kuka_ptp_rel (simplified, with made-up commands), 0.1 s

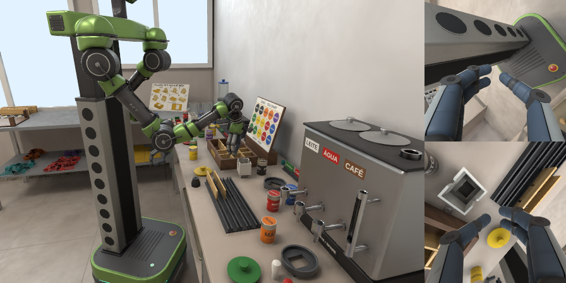R joints -28 28 93 16 -103 138, 557 22 917, -3 -29 -96, -26 -92 29, 13, tips 0 -16 145, 12 14 146, -12 14 146. L joints 2 -56 130 0 -74 -142, 41 164 731, -49 -42 -77, 59 49 -64, 12, tips 0 15 145, 12 -14 146, -12 -14 147. Torso joints 577. Base. Camera 762 -1048 1358, -26 90 -34, 96 28 0

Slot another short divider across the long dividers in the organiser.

R: PTP_REL {A1 1.07, A2 -1.21, A3 1.85, A4 -1.26, A5 0.19, A6 2.54}
R: GRIP(12.4)
L: GRIP(12.2)
